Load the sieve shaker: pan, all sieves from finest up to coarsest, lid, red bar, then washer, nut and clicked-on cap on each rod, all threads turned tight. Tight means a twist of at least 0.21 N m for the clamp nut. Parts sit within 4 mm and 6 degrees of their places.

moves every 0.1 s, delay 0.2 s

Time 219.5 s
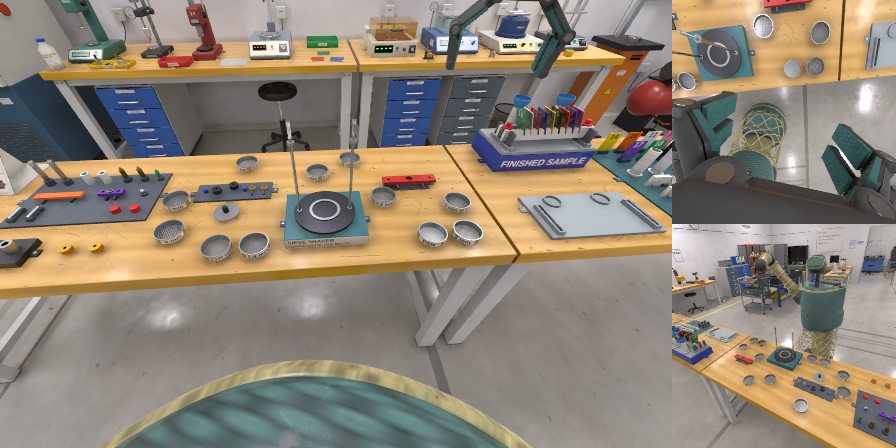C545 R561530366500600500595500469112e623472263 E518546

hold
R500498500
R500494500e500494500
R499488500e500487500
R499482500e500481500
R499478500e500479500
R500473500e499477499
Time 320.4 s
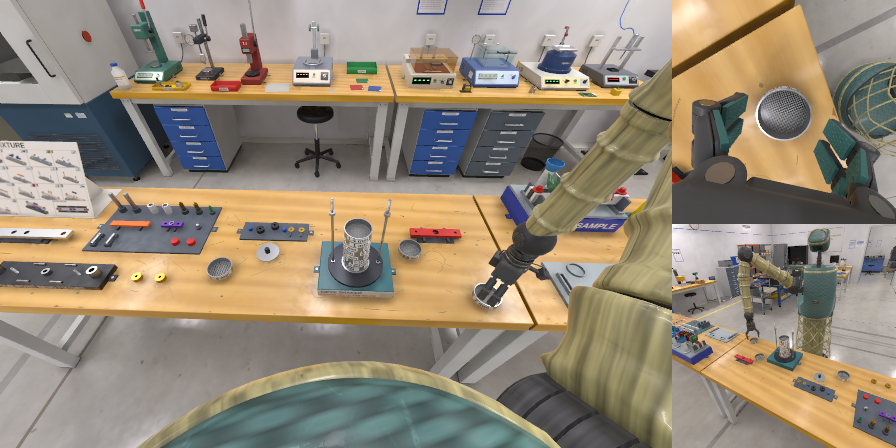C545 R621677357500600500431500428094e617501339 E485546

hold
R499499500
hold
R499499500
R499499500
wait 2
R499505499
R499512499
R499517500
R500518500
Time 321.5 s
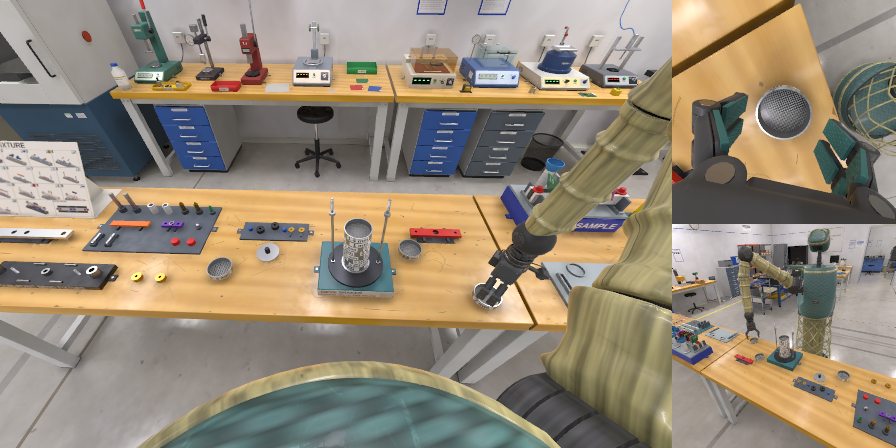C545 R620678357500600500431500428094e616503341 E485546

R500516500
R499512499
R499506499
hold
hold
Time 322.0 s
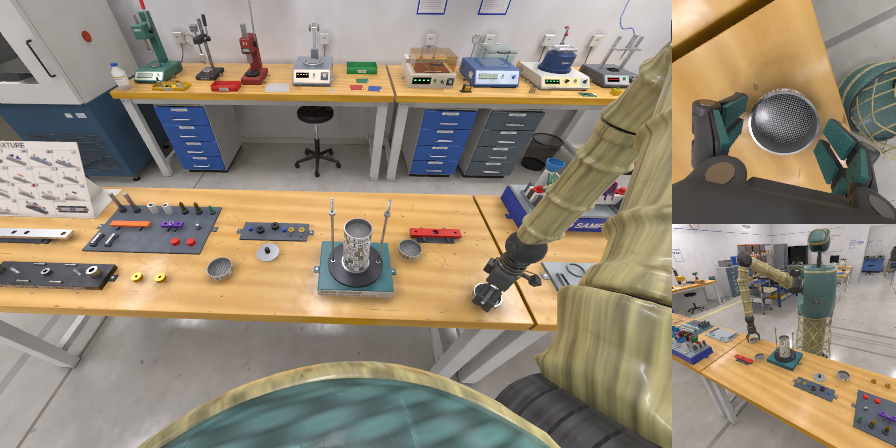C545 R620687357500600500431500428094e615510346 E485546

R500499499500500500474
R500500500
hold
hold
hold
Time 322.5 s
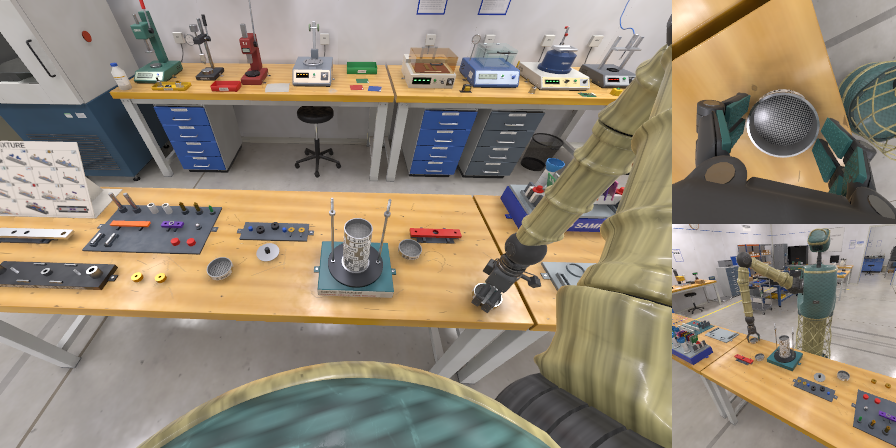C545 R620687357500600500431500428080e615510346 E485546

hold
R499493499
R499484500
R496472500
R492461501500498500500e499466474
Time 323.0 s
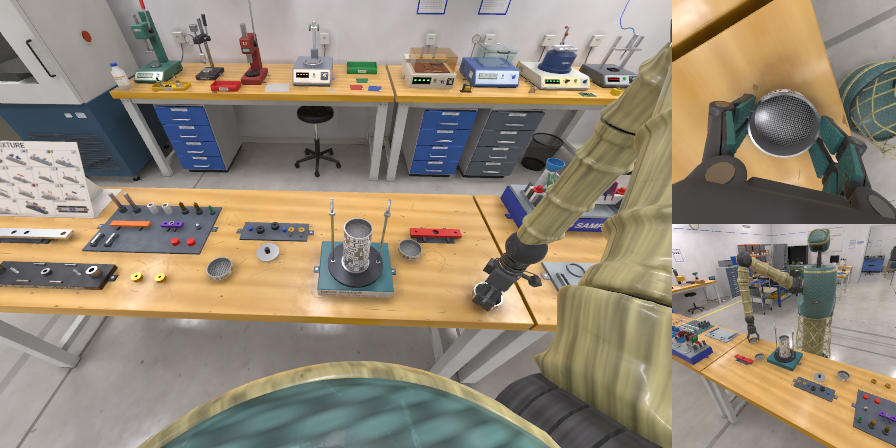C545 R620684357500600500431500428079e615507344 E485546

R486455504500495500500e496462470
R480453505500491500500e493461469
R473455507500486500500e489464471
R467457508500483500500e488468472
R464459509499482500500e489472473
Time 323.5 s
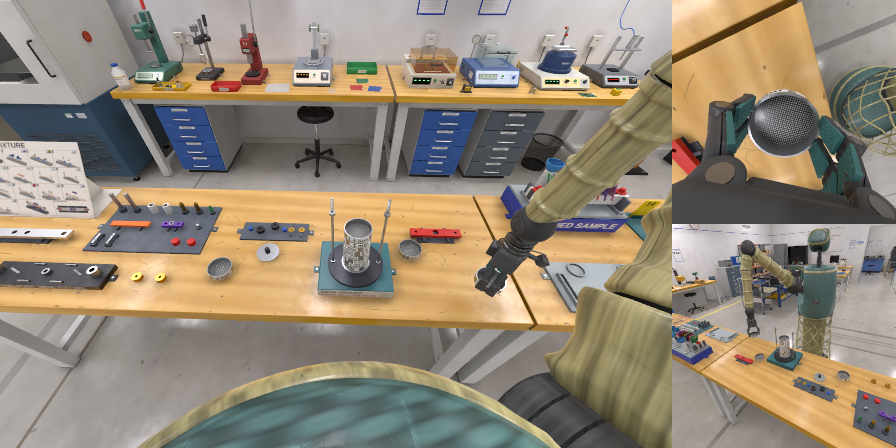C545 R612661359500600501441500419079e612487329 E485546

R462460510499482500500e492475474
R461461510500481501500e496478474
R461462510500481501500e499481474
R461461510500482501500e502485473
R461461510500482500500e504488475
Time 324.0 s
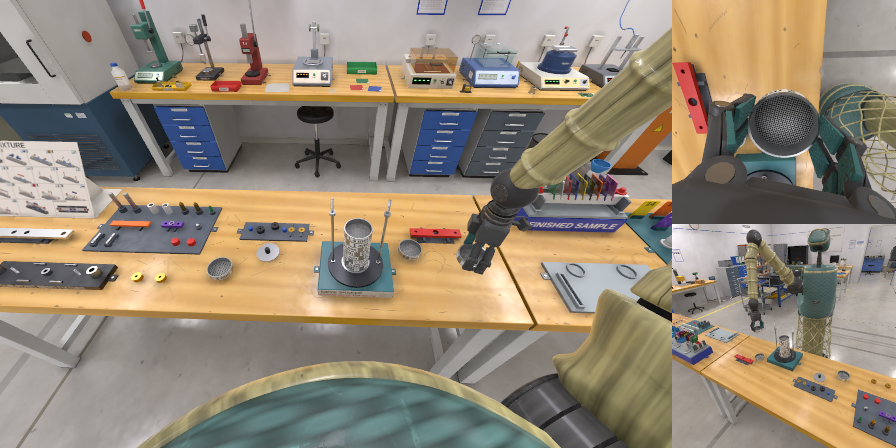C545 R592640364500600500472500404079e606474316 E485546

R461461510500482500500
R461461510500482501500
R461462510499482501500e509496483
R461461510499481501500e509498486
R462462510500481501500e507498489
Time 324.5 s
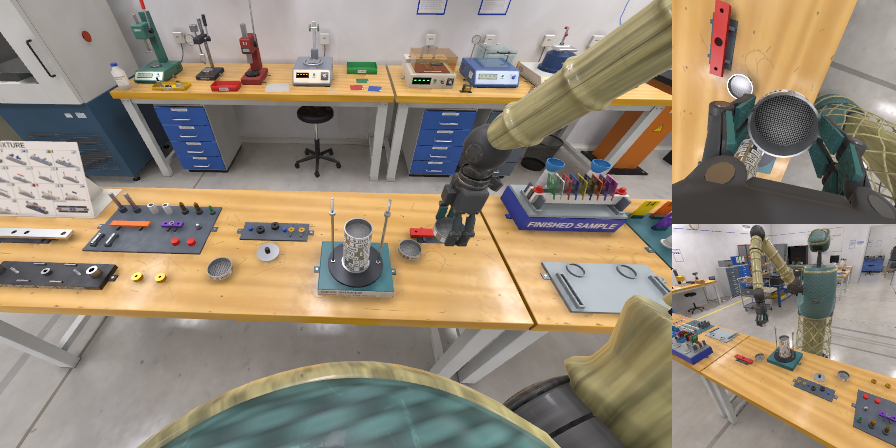C545 R571619370501600500505500400079e607468304 E485546

R461462510500482501500e505499493
R460464510500482501500e503500498
R459467511500482501500e499501504
R457474511500484501500e492501511
R454482512500487500500e483501517
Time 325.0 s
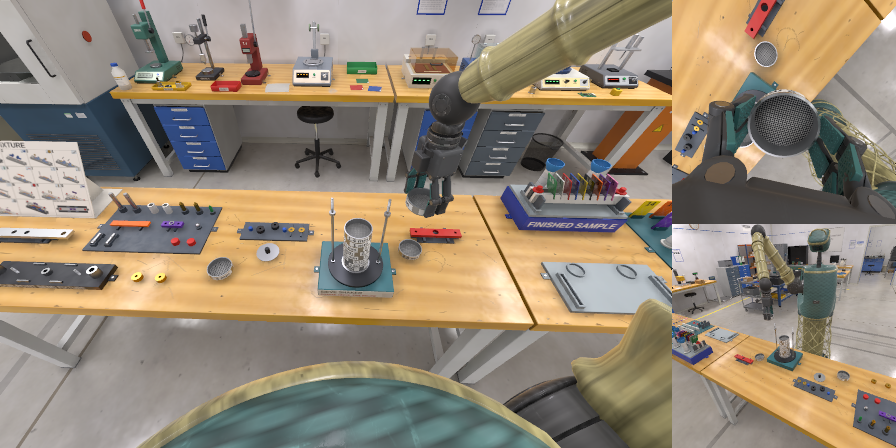C545 R550599375500600500539500408079e608467301 E485546

R451493513500492500500e474501524
R450503513500496501500e467501529
R455517511500498501500e464503532
R463530509e463507534
R475542507e468511534
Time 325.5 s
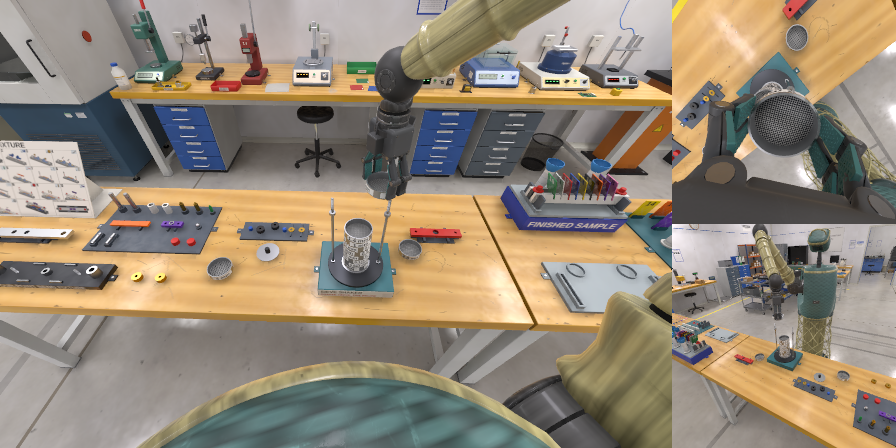C545 R523599382501600500552499415079e593467315 E485546

R486549504e472514533
R495550501e477515529
R499545500e481514525
R501532499
R501520499
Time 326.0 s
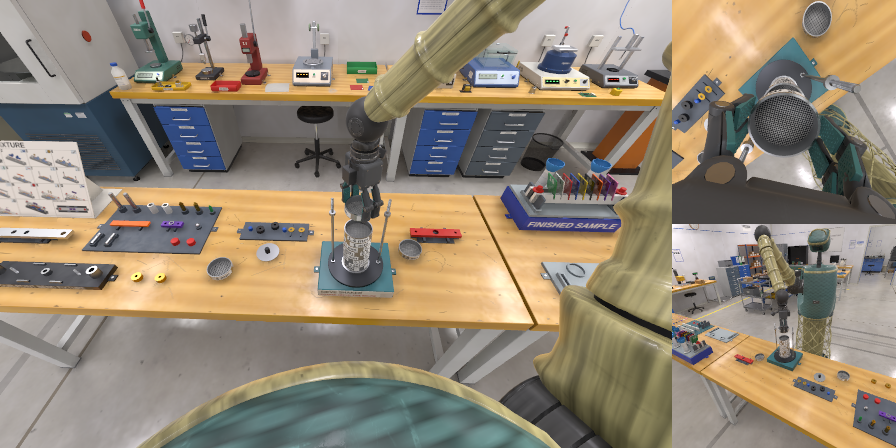C545 R517621384500600500552500415079e578474331 E485546

R501510499
hold
hold
hold
R499505499
R499510499
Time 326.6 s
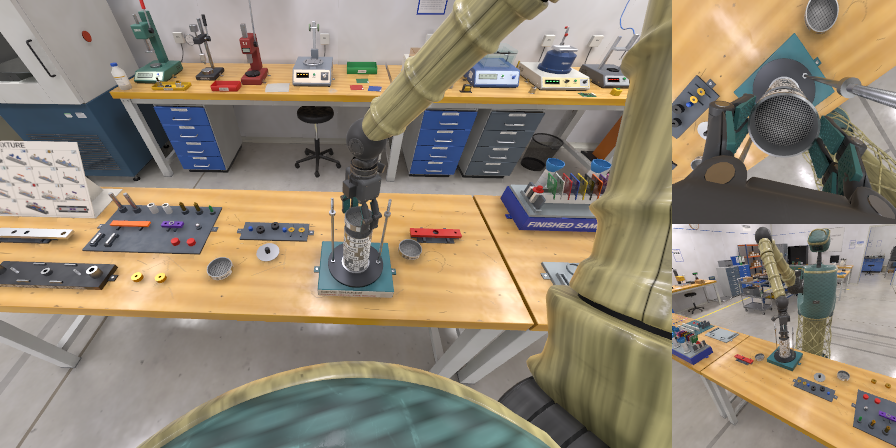C545 R518627384500600500552500414079e575476334 E485546

R500513500
R500512500
R500510500e498506507
R500507499500500500514
R500504499
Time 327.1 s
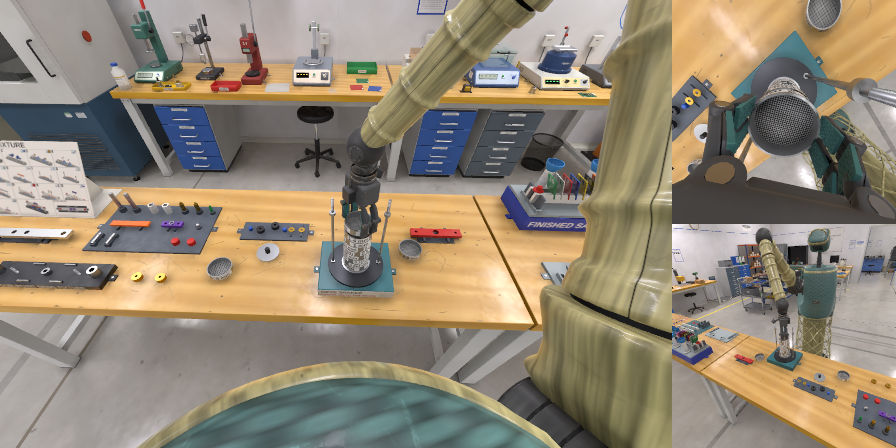C545 R518632383500600500552500414079e572478338 E485546

hold
R499500500
hold
hold
R500493500
